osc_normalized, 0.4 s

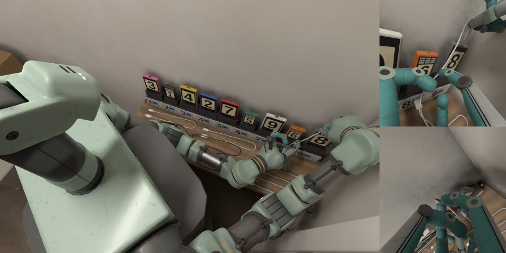R 668 -181 1052, 59 33 -73, -60 -43 -68, 12, tips 0 28 99, 7 1 140, -8 1 140. L 583 -137 954, 99 -14 -5, -5 -60 80, 9, tips 0 0 147, 16 -9 109, -17 -10 108. Base. Camera 114 -201 1705, 25 41 -88, 80 -59 -5

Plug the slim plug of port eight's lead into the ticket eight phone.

[0.020, 0.021, -0.003, -0.030, 0.026, -0.076, 1.00, 0.000, 0.000, 0.000, 0.000, 0.000, 0.000, 0.000, 0.000, 0.000, 0.016, -0.009, 0.004, 0.077, -0.022, 0.001, 0.87, 0.000, 0.000, 0.000, 0.000, 0.000, 0.000, 0.000, 0.000, 0.000, 0.000, 0.000, 0.000]
